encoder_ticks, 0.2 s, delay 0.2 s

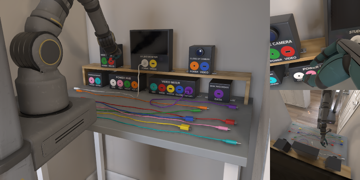R joints 13 30 12 108 -30 -17 82, 625 53 195, 43 65 -63, 82 -57 -3, 10, tips 13 24 105, 13 55 105, 6 37 62. Torso joints 580. Base. Camera -433 -444 363, 91 32 -28, 32 -95 -3
2191,2387,2187,3279,1707,1858,2981,10,13,24,105,13,55,105,6,37,62,580,0,0,2048

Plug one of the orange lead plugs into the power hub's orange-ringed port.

2176,2557,2281,3159,1583,1841,2968,10,13,23,104,13,56,105,5,37,62,580,0,0,2048
